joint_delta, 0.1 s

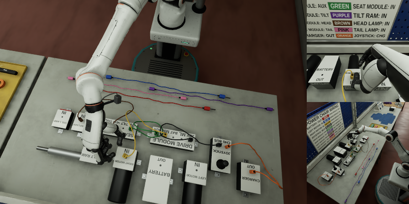R joints 18 45 63 36 44 -31, 890 -102 1021, 19 52 -83, 95 -30 3, 13, tips 24 42 155, 24 91 157, 9 62 104, -14 57 90, -31 56 81. Torso joints 505. Base. Camera 968 47 1790, -37 -6 -93, -18 98 1

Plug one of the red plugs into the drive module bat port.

R494433571499510483501i500499500m500500501r500500503l500500502 B500500500
